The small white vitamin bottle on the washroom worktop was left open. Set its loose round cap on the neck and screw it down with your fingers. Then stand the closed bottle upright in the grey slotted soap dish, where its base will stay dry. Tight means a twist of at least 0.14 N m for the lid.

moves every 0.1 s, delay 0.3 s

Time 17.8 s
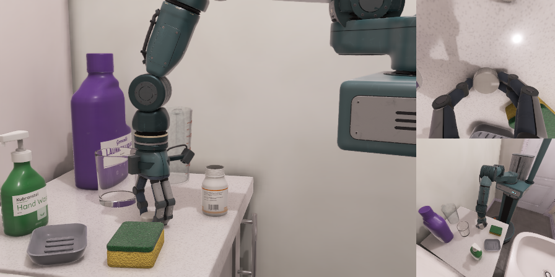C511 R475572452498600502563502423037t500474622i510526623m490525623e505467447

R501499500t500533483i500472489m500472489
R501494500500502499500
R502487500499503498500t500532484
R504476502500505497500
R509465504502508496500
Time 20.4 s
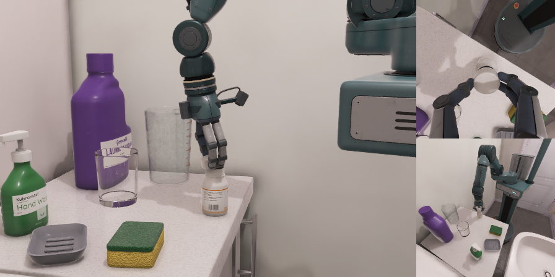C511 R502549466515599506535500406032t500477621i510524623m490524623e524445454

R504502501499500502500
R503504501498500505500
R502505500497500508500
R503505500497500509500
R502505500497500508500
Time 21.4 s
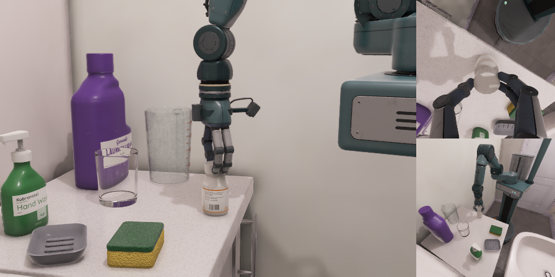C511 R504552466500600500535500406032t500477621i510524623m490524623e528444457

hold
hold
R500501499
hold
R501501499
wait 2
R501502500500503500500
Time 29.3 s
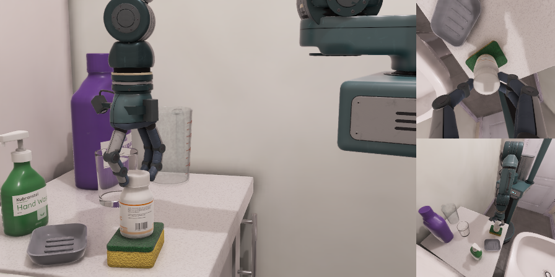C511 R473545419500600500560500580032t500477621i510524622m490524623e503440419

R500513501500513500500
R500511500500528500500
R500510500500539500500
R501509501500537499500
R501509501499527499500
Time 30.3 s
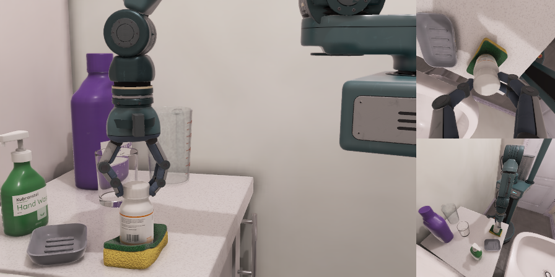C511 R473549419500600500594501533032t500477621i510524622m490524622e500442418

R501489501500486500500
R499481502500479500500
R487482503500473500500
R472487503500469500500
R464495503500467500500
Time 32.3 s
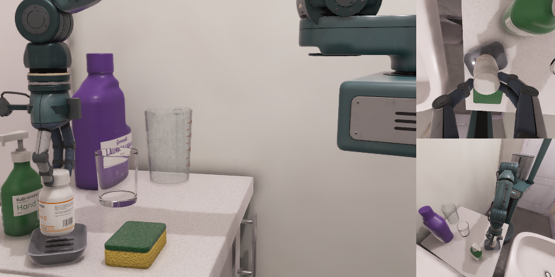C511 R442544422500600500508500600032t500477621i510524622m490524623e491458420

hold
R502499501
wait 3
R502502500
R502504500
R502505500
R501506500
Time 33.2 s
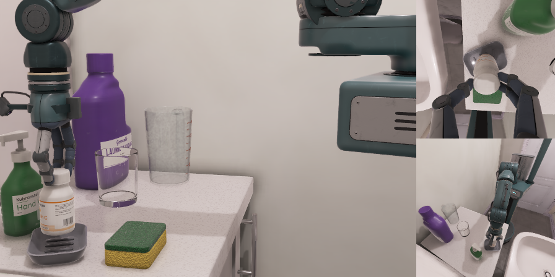C511 R442544422500600500508500600032t500477621i510524622m490524623e491457420

R501506500
R502506501
R502506501
R502506500
R501506500
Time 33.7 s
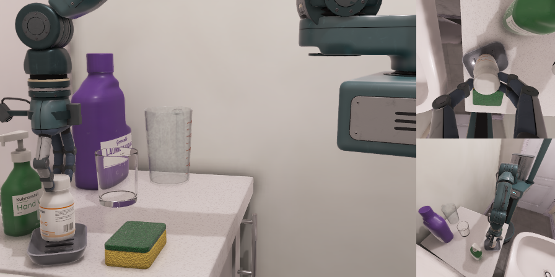C511 R442547422500600500508500600032t500477621i510524622m490524623e490459420

R501506500
R502506500
R502505500
R502504500
hold
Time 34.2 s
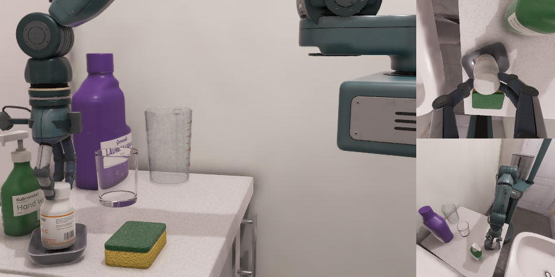C511 R442550422500600500508500600032t500477621i510524622m490524623e490461420

R502503501
hold
Rt500527489i500478493m500478493
Rt500511497i500491498m500491498
R502502500t500499500i500501500m500501500
Rt500498500i500502500m500502500
Rt500497500i500503500m500503500
Rt500497500i500503500m500504500
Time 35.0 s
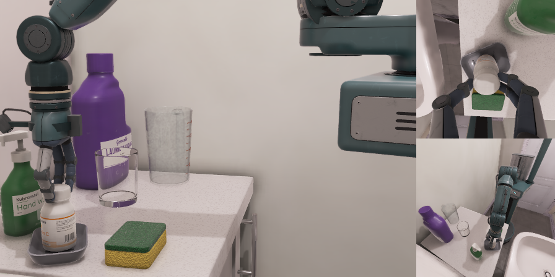C511 R442551422500600500508500600034t500476621i510525623m490524623e489462419

Rt500488500i500512500m500512500
R502497501t500489501
R502491501i500508500m500508500
R505481500
R509473499
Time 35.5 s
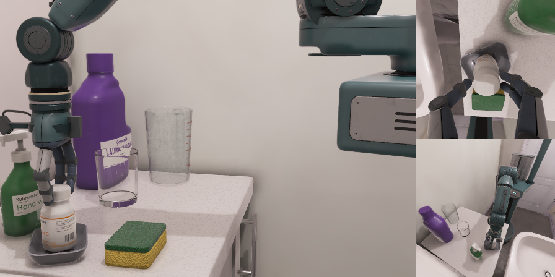C511 R442551422500600500508500600050t500468621i510532623m490532623e489462419

R513470499
R516471499t500499500
R518475499e517477504
R517480499
R514486500
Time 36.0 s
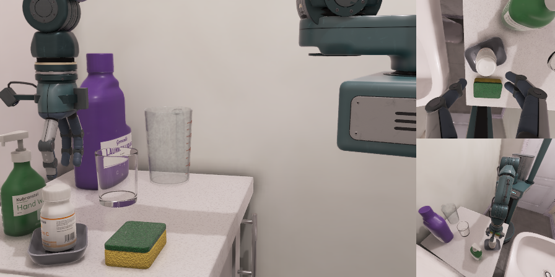C511 R446539422500600500508500600060t500462622i510537623m490537623e493453419

R509492499
R505496499
hold
hold
hold
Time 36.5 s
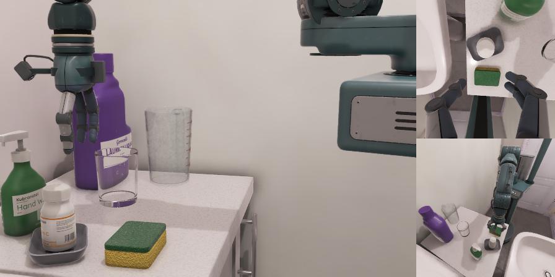C511 R452531421500600500508500600061t500462622i510537623m490537623e500443420

hold
hold
hold
hold
hold
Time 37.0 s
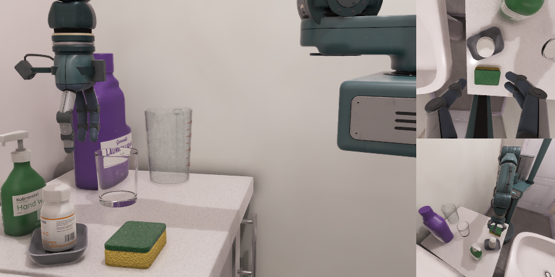C511 R452530421500600500508500600061t500462622i510537623m490537623e501443420

hold
hold
hold
hold
hold
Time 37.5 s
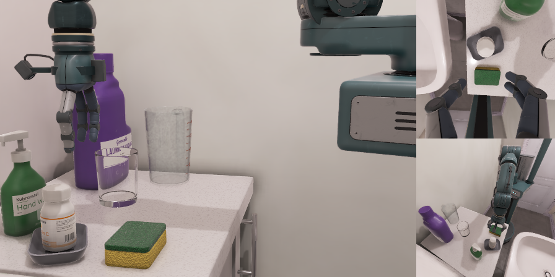C511 R452530421500600500508500600061t500462622i510537623m490537623e501443420

done
